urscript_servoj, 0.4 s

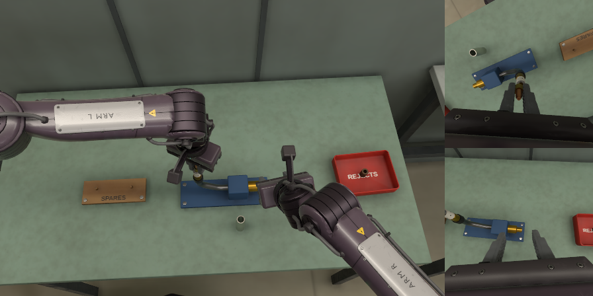R joints 85 75 -96 123 -49 -20 -73, 501 -227 215, 52 23 -82, 40 -91 0, 46. L joints 103 0 -111 76 -73 18 151, 501 -43 209, 0 1 -100, 25 97 0, 13. Torso joints 804. Base. Camera 172 -189 1052, 42 10 -90, 20 -98 -2
servoj([1.4810, 1.3004, -1.6672, 2.1549, -0.8517, -0.3489, -1.2809]) # right
rq_move(148) # right
servoj([1.8007, -0.0032, -1.9389, 1.3179, -1.2712, 0.3098, 2.6415]) # left
rq_move(225) # left
set_torso([0.804])
set_base([0.000, 0.000, 0.0000])

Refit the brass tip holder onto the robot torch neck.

servoj([1.4803, 1.2945, -1.6662, 2.1556, -0.8537, -0.3528, -1.2752]) # right
servoj([1.8000, 0.0050, -1.9400, 1.3238, -1.2700, 0.3069, 2.6391]) # left
rq_move(255) # left
set_base([0.000, 0.000, 0.0003])
